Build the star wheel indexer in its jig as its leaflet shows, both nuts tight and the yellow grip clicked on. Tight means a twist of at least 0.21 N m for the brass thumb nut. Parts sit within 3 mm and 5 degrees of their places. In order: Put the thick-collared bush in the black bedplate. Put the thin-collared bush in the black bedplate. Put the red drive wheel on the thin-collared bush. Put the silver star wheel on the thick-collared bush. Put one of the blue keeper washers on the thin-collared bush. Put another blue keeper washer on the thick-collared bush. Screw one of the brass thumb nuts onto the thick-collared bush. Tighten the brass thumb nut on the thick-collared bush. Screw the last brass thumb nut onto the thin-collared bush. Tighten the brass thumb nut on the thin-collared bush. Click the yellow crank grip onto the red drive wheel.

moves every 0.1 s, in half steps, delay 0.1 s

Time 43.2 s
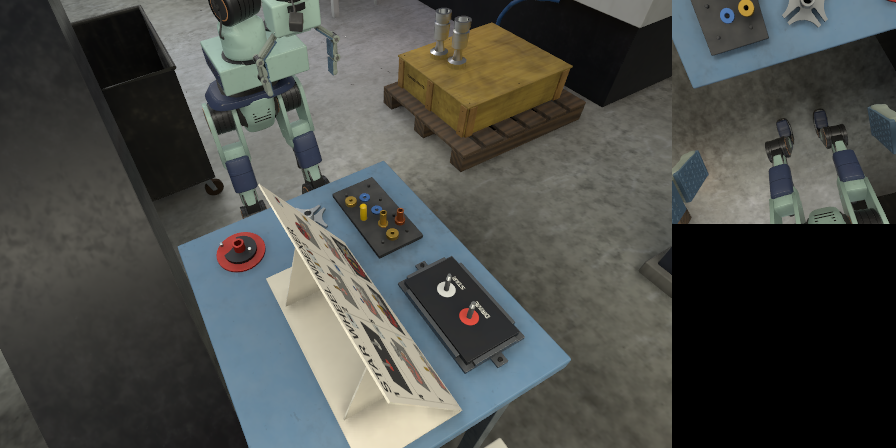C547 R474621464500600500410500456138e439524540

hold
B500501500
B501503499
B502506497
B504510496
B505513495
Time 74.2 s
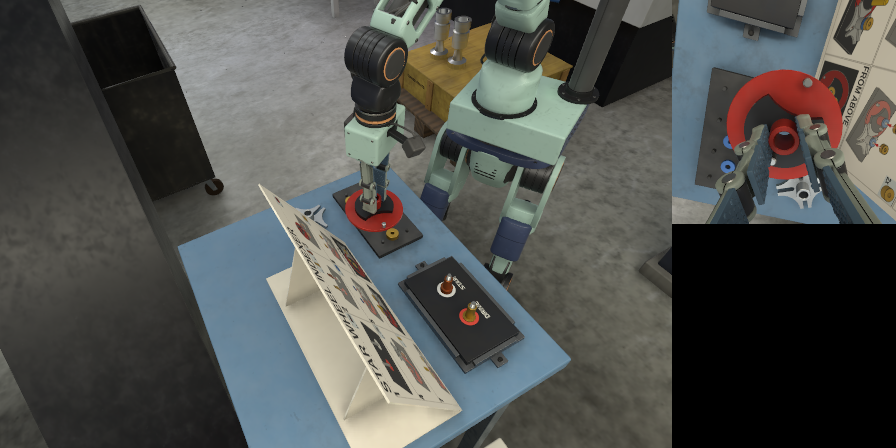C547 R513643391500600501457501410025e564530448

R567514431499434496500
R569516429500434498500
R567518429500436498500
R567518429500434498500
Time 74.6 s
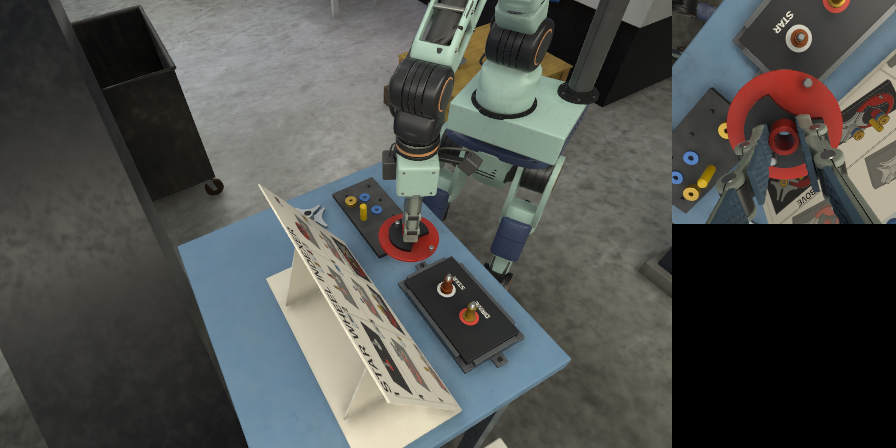C547 R526646378501600502500502400025e564531444

R567522431500438498500e502518459
R571522428497444496500e503520456
R571524428497456496500
R564524436498470498500
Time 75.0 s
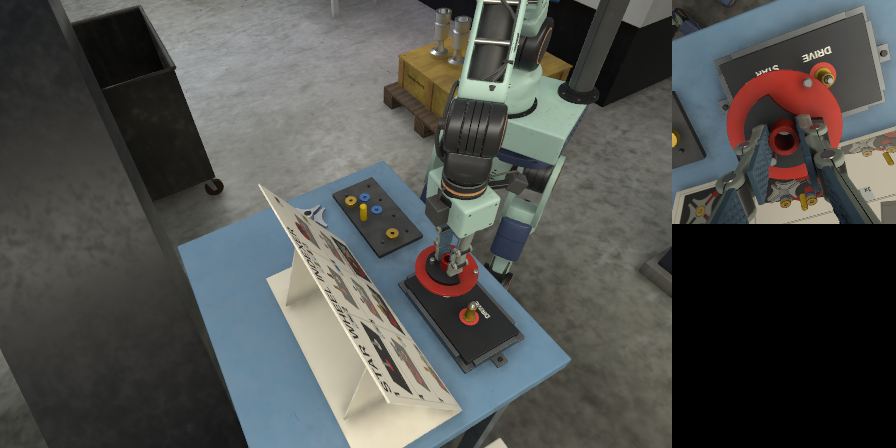C547 R541651362502600502544501410025e564536434

R547522451498484500500
R530516469
R514508487500500498500
hold
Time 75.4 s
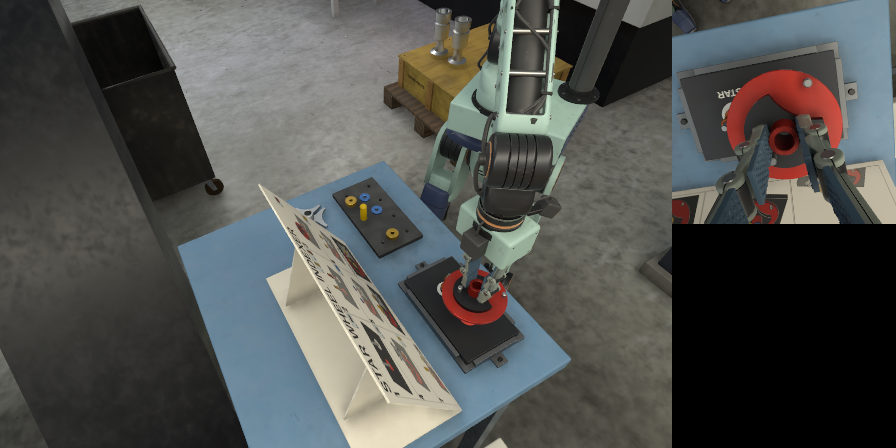C547 R551656353502600502553501415025e565541426

hold
hold
R502514500
R502528500
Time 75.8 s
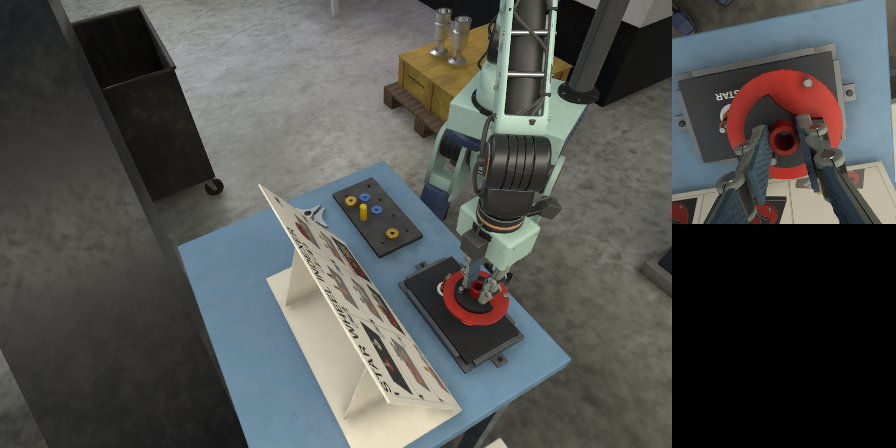C547 R551657353503600502553500415025e564541426

R502536502
R500532500
R500526500
R500524500
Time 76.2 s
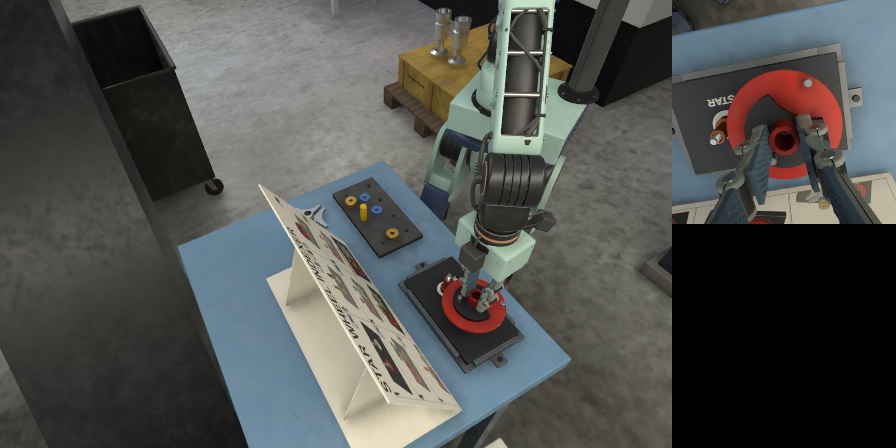C547 R551664353503600502553500415025e563544423

R500530500
R500538500
R500534502
R500522502
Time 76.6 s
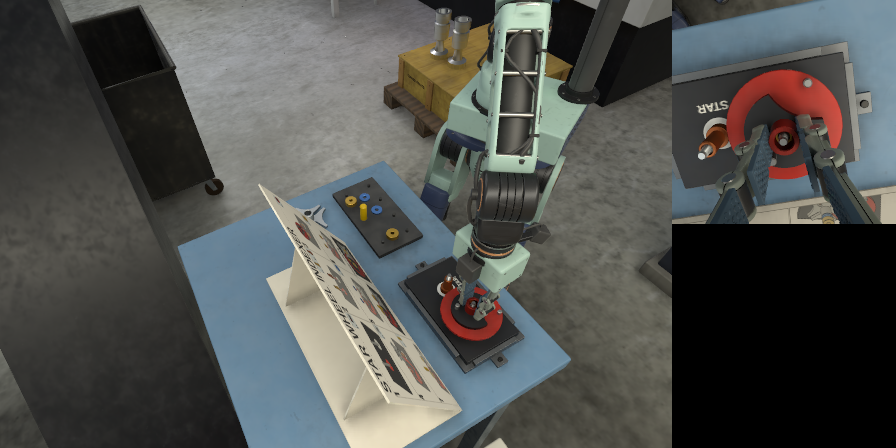C547 R551672353503600502553500415025e562547420

R500508500
hold
hold
R500502500502500500512
hold
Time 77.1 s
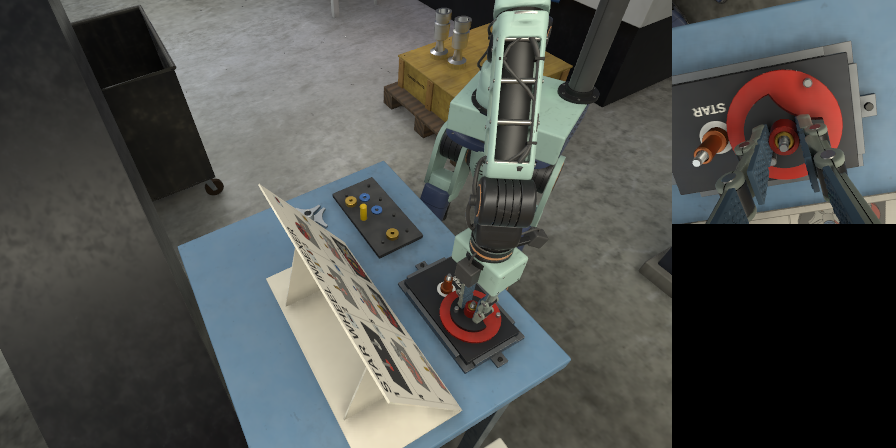C547 R551673353503600502553500415025e561548419

hold
hold
hold
hold
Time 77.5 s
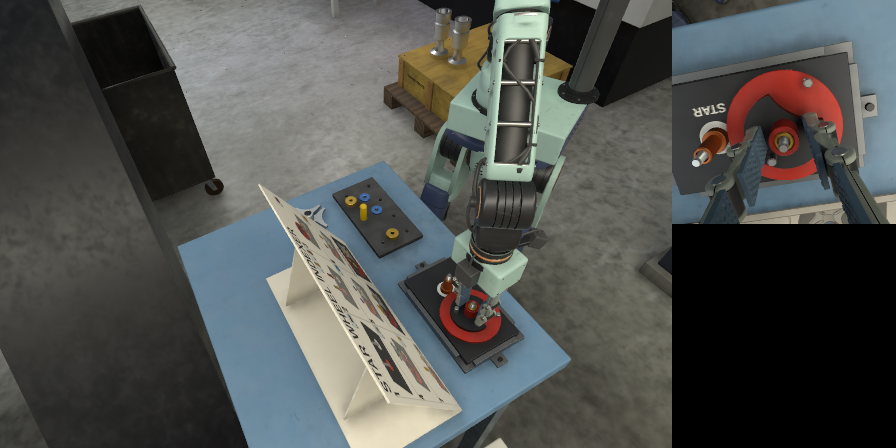C547 R551673353503600503553501415037e561548419

R500484500
R500466500500500500503
R498450502
R493444507500502500500
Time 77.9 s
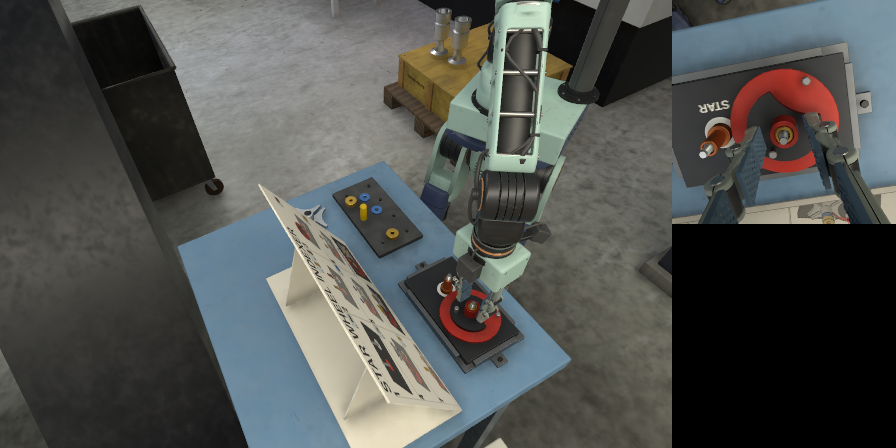C547 R551667353503600503553501415040e562545422

R477446525500504500500
R456456546500506500500
R442470563500512500500
R435482571502516500500
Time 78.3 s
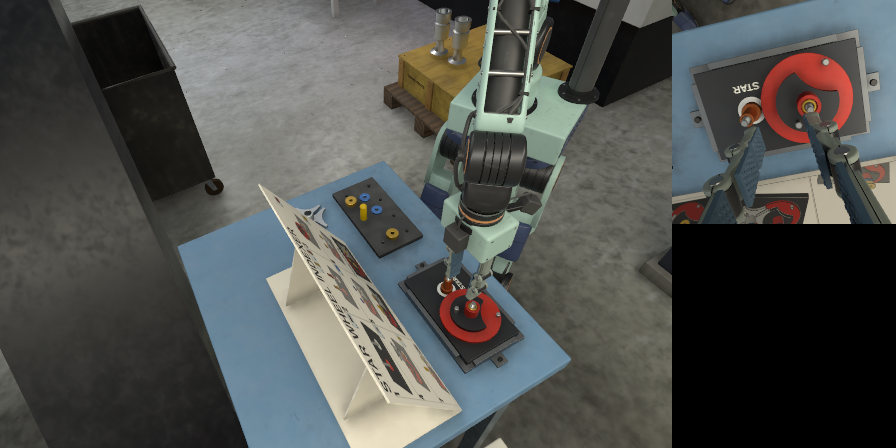C547 R542657362503600502548500412040e562538431

R430490576502518502500
R428494576500520502500e498482539
R428496576500520502500
R428498576500520502500
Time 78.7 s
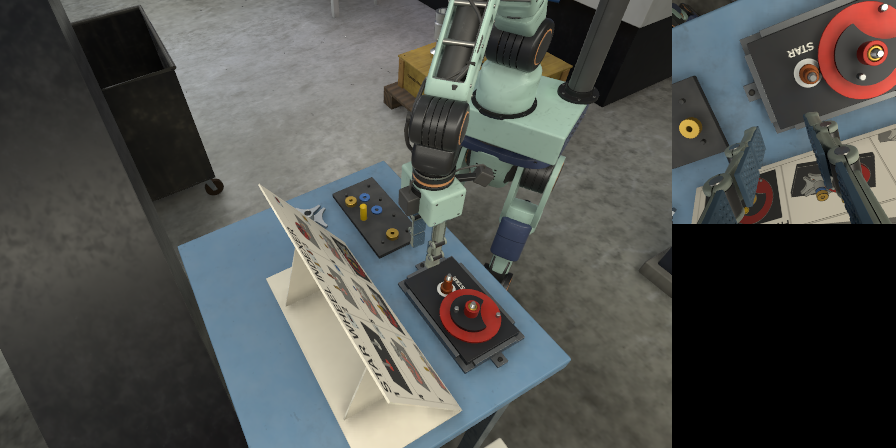C547 R529655377502600502536501407040e561535438

R430502576500520502500
R430502578500520502500
R428502578500520502500
R428502578500520500500
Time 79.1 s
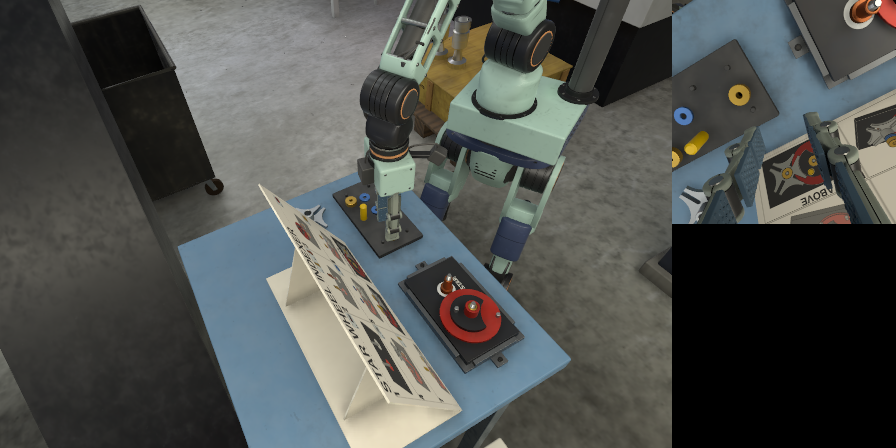C547 R511655395501600501520501402040e557533447

R428504576500520500500
R428504576500520502500
R427508572500520502500
R424514569500520502500
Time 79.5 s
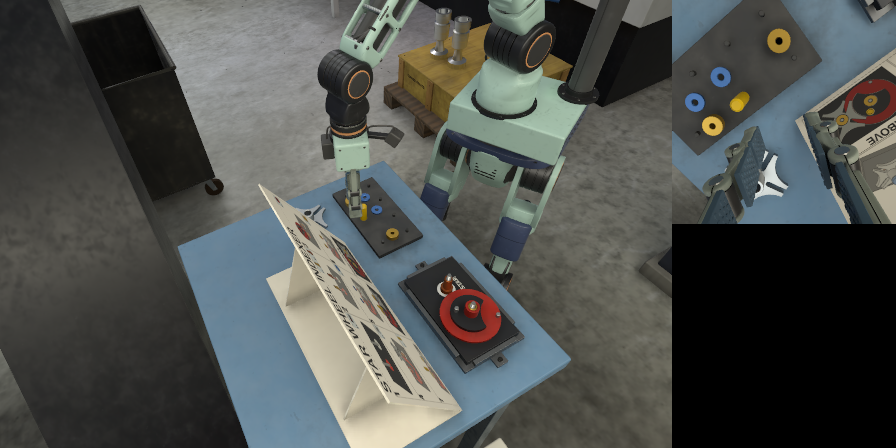C547 R495656412501600500504500400040e551534452

R420524559500518502500
R418534548500518502500
R423546532500516502500
R435554522500510502500e446542485
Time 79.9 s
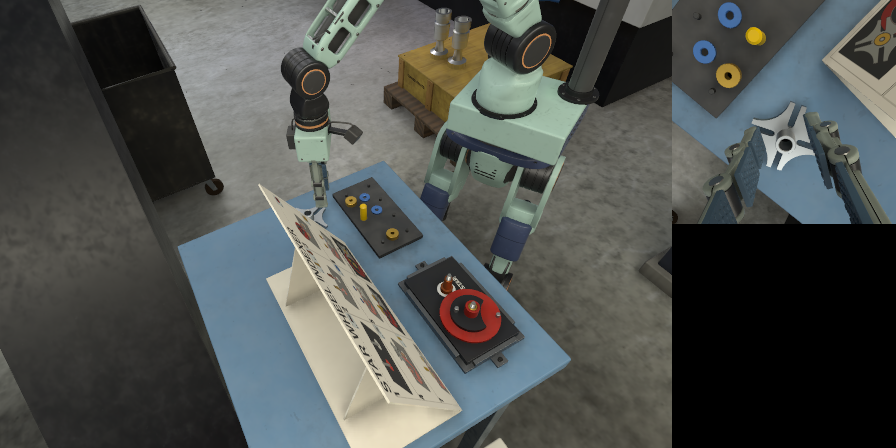C547 R477664422501600500491500400040e540540453

R457548511500504502500
R480536502
R494520501
hold
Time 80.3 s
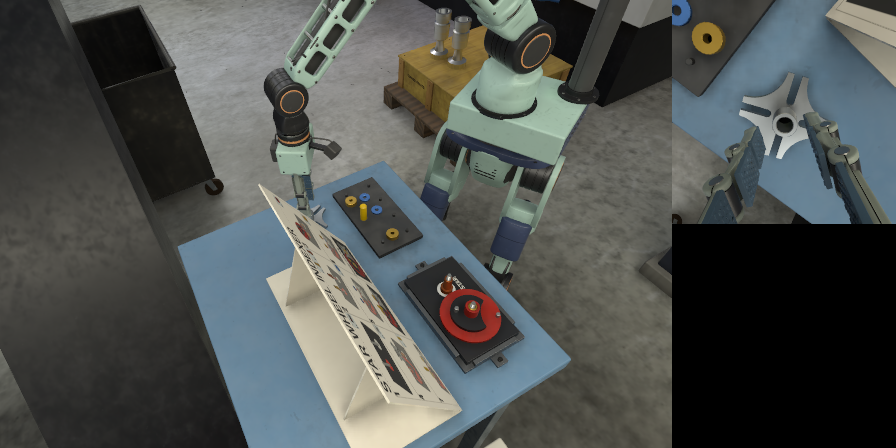C547 R471672424501600500489500401040e534546451

hold
hold
R500510498500502500500
R500522498
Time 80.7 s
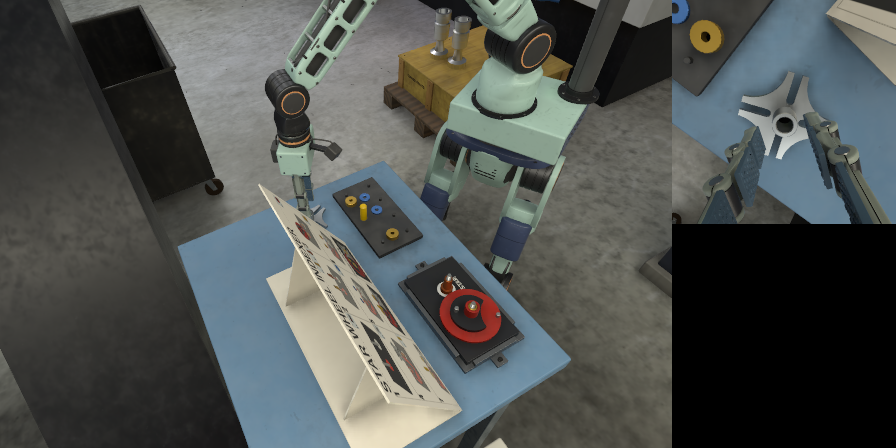C547 R471673424500600500489500401040e533546451

R500532500
R500536500
R500530500
R500520500
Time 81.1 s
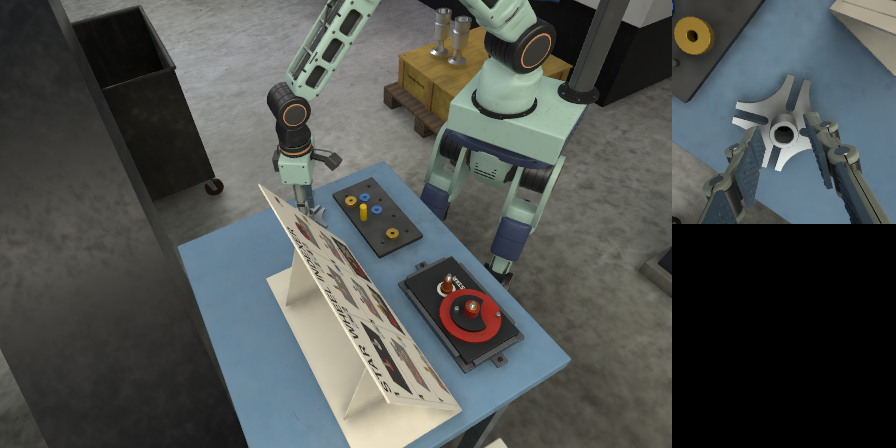C547 R471680424500600500488500401040e530549449

R500508500
hold
R502500500500500500460
hold
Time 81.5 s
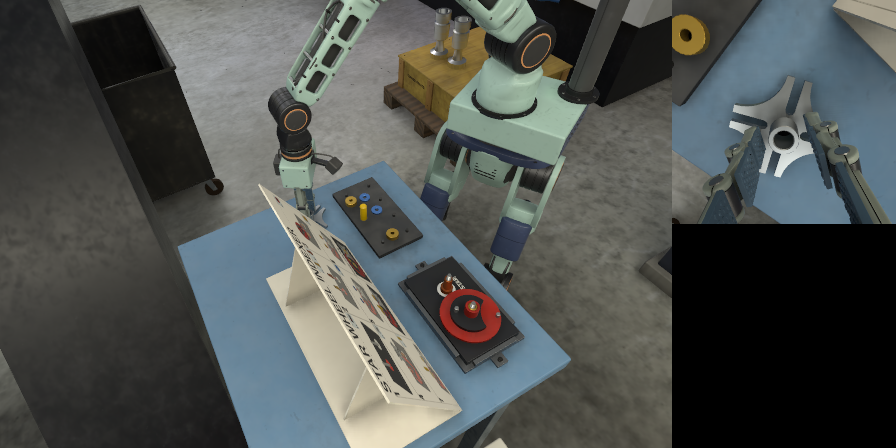C547 R471681424500600500488500401039e530550449

R500500500
hold
hold
hold
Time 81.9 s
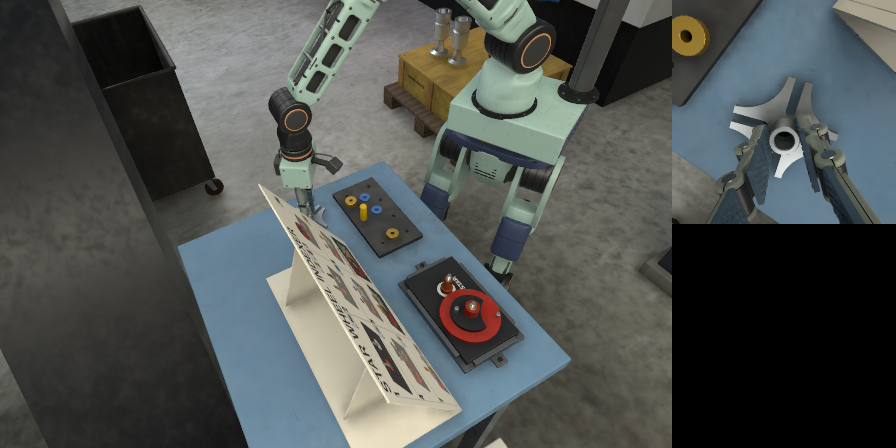C547 R471681423500600500488500401025e530550449

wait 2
R500484500
R500464500
R502436500500498500500
R508418498500496500500
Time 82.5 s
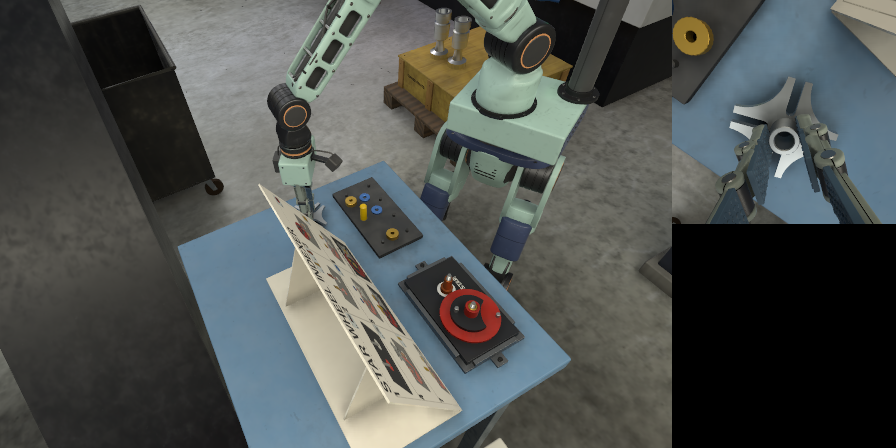C547 R471676424500600500488500401025e533546451

R519406494500494500500
R534406489500492500500
R556416482500490500500
R574434474500490500500
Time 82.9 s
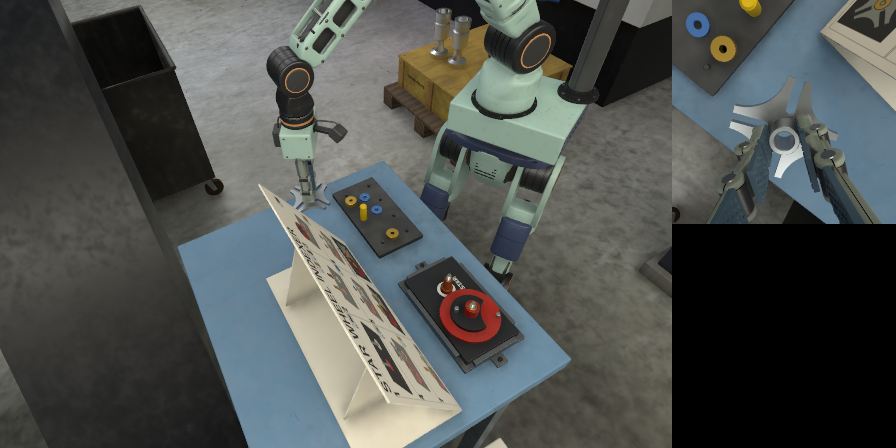C547 R477656422500600500494500400025e545536455

R587460466500488500500
R590482461502488498500
R593494454502490498500
R591500447500490498500
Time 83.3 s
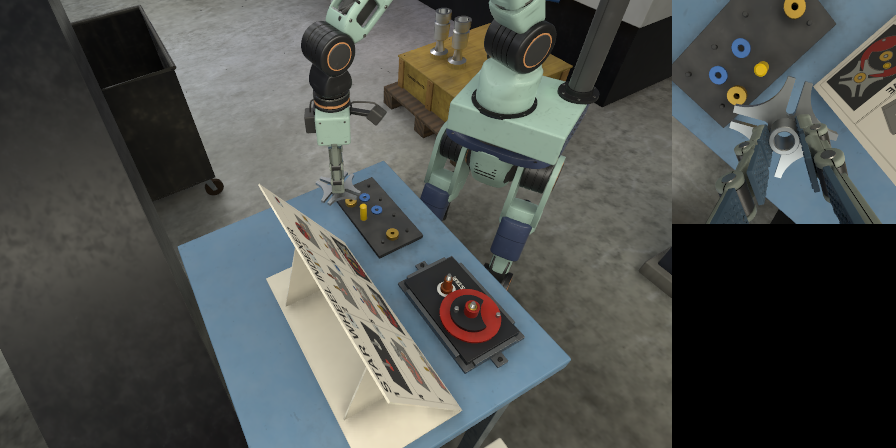C547 R496649415499600500502500400025e558529456

R588498441500488498500
R583496436500488498500
R575494429500488500500
R572494424500488500500
